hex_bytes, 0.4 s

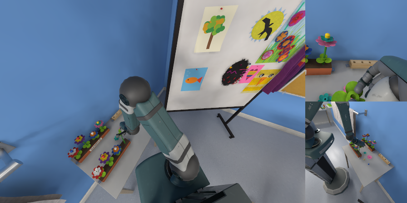R -244 755 357, -34 93 -16, -40 1 92, 6, tips 18 31 107, 18 61 109, 6 44 67. Base. Camera 962, 0 74 67, 100 0 0

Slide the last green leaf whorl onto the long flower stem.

82D7368A485B7DE7CCF7A800800800800800800800800800800800800
